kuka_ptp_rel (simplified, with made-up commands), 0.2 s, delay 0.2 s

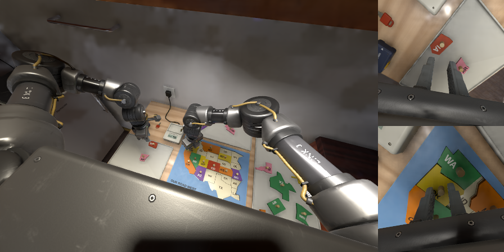R joints 74 -17 -116 69 -65 -7 -55, 424 86 33, 0 0 -100, 79 -61 0, 24. L joints 87 50 -118 124 -65 -18 -87, 380 330 114, 0 0 -100, -92 -40 0, 24. Torso joints 804. Base. Camera 118 20 727, 53 15 -83, 27 -96 0

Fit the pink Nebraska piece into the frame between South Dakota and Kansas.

R: PTP_REL {A1 2.57, A2 1.59, A3 1.19, A4 2.75, A5 -1.08, A6 1.18, A7 -1.15}
